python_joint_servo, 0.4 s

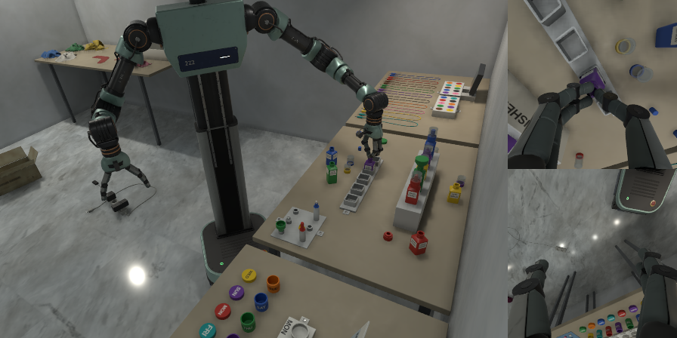R joints 0 37 109 39 -105 -90, 409 -388 222, 0 0 -100, -21 98 0, 126, tips 0 -75 146, 12 74 147, -12 74 147. L joints -8 52 72 56 -71 -4, 350 589 103, 1 0 -100, -98 -18 -1, 0, tips 0 11 145, 12 -6 144, -12 -6 144. Torso joints 901. Base. Camera 1466 -117 897, -82 15 -55, 24 97 -9
right.servo_j([0.002, 0.652, 1.907, 0.678, -1.836, -1.578])
right.gripper.move(0.126)
right.move_thumb(0.000, -0.075, 0.146)
right.move_index(0.012, 0.074, 0.147)
right.move_middle(-0.012, 0.074, 0.147)
left.servo_j([-0.147, 0.916, 1.263, 0.977, -1.236, -0.074])
left.gripper.move(0.000)
left.move_thumb(0.000, 0.011, 0.145)
left.move_index(0.012, -0.006, 0.144)
left.move_middle(-0.012, -0.006, 0.144)
torso.move(0.901)
base.move(0.000, 0.000, 0.000)

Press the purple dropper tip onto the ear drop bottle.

right.servo_j([0.014, 0.638, 1.907, 0.664, -1.852, -1.581])
left.servo_j([-0.107, 0.868, 1.192, 0.944, -1.234, -0.126])
left.move_thumb(0.000, -0.002, 0.139)
left.move_index(0.012, -0.002, 0.142)
left.move_middle(-0.012, -0.002, 0.143)
torso.move(0.900)
